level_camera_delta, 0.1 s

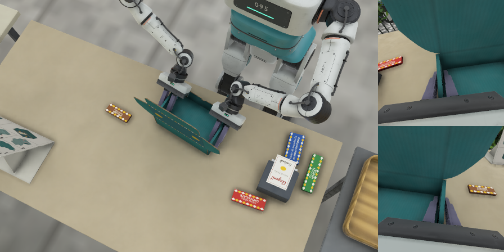R -221 1472 596, -42 65 -63, -83 1 56, 22. L -18 1470 458, -43 64 -63, -83 0 56, 19. Base. Camera 2275, -7 94 35, 100 7 0

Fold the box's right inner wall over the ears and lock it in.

R498497498495500504523 L498498497496500502526 B500500500
